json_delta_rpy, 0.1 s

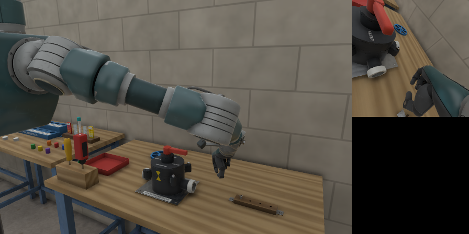R 569 -345 80, -1 -3 -100, 81 59 -2, 10, tips 18 29 107, 18 65 108, 7 43 74, -10 40 66, -22 39 59. Base. Camera -266 -640 538, 84 49 -24, 50 -87 -1

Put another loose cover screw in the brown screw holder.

{"arm": {"position": {"x": 2.1, "y": 19.1, "z": 8.8}, "rotation": {"roll": 0.8, "pitch": 0.5, "yaw": 1.1}}}
